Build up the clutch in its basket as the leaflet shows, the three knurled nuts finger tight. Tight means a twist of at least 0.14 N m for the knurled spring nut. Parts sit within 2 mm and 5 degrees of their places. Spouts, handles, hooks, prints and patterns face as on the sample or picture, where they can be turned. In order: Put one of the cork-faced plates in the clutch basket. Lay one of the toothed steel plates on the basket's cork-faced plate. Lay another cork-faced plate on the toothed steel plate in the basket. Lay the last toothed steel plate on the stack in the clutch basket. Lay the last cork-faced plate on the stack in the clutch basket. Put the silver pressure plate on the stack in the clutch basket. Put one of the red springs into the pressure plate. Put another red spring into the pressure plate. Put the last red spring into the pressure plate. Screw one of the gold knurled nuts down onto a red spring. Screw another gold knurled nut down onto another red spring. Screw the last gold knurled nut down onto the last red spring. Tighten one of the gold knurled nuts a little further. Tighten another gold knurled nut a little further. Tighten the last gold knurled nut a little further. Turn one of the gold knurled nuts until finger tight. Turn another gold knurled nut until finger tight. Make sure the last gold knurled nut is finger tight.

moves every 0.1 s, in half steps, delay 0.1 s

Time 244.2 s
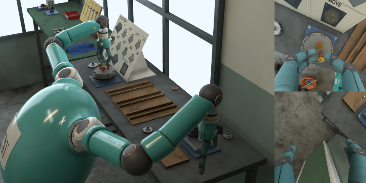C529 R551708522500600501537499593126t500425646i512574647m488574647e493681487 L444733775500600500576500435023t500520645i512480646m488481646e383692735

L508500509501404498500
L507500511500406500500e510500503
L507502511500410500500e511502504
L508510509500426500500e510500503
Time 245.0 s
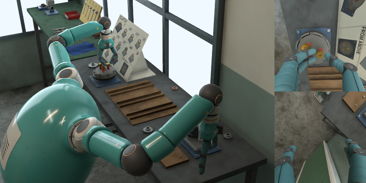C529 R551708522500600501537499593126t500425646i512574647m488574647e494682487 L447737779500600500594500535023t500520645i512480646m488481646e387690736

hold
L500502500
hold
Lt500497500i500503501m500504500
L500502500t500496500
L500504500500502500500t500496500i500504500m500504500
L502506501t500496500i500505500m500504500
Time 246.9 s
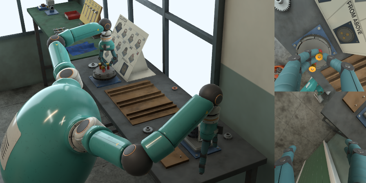C529 R551708522500600501537499593126t500425646i512574647m488574647e494682487 L448739779500600500597500476008t500513644i512488646m488488646e387689736

L498498499500560500500
L498498499500560500500
L500500500500560500500
L500500500500560500500
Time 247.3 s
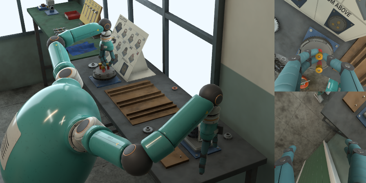C529 R551708522500600501537499593126t500425646i512574647m488574647e493681487 L447739778500600500577500436008t500513644i512487646m488489645e386690736

L502498501500560500500
L502498501501560498500e499508502
L502498501501560498500
L502498501500560500500m500512494
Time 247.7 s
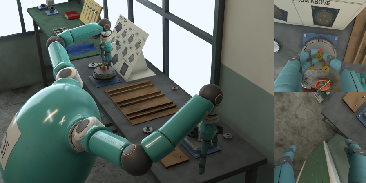C529 R551708522500600501537499593126t500425646i512574647m488574647e493681487 L447739778500600500542500409007t500513644i512487646m488492645e386691736

L503498502500558500500i500521490m500510495
L505498503500552500500i500522490m500507497
L505498503500544500500
L504498500498526499500i500524489m500503498
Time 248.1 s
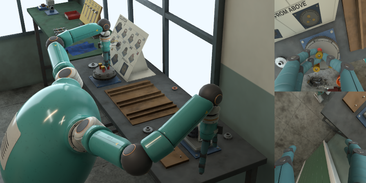C529 R551708522500600501537499593126t500425646i512574647m488574647e493681487 L446739778500600500501500400005t500512644i512485647m488496643e385691736

hold
L506498501501502498500
hold
hold
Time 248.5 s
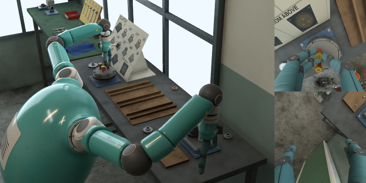C529 R551708522500600501537499593126t500425646i512574647m488574647e493681487 L446739778500600500490500401004t500511644i512485647m488497643e385691736

Lt500485493i500518492m500502499
Lt500495498i500507498m500501500
Lt500501500i500499500m500499500
Lt500502500i500498500m500498500
L506498501t500503500i500497500m500496500
Lt500503500i500496500m500494501
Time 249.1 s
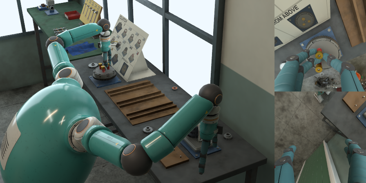C529 R551708522500600501537499593126t500425646i512574647m488574647e493681487 L446739778500600500489500401008t500514644i512482647m488497643e385691736

Lt500503500m500494501
Lt500501500i500499500m500493501
Lm500493501
Lm500492501
hold
L506494501m500493502
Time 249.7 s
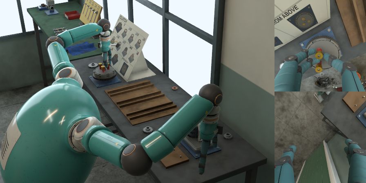C529 R551708522500600501537499593126t500425646i512574647m488574647e493681487 L446739778500600500489500401014t500517644i512480647m488493642e385691736

L506488501m500493503
L504480500500498500500m500494502
L500476500500490500500
L493480500500460500500m500501500
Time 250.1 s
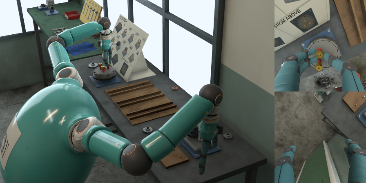C529 R551708522500600501537499593126t500425646i512574647m488574647e493681487 L447736778500600500490500400017t500517644i512480647m488486645e386690736

L487486502500430500500t500501501m500498501e496508500
L485494503500414500500t500502501m500496502
L484498504500410500500t500503501
L482500503500410500500i500501499m500497501
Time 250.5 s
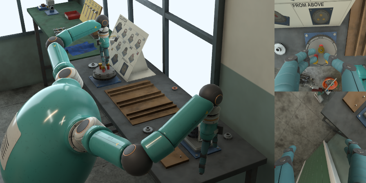C529 R551708522500600501537499593126t500425646i512574647m488574647e493681487 L444734779500600500550500413020t500519645i512480647m488483646e384691736

L483500502498410499500m500498500
L485500503498410499500e490506497
L484502504500410500500m500499500e490506497
L482502503500410500500e489502496
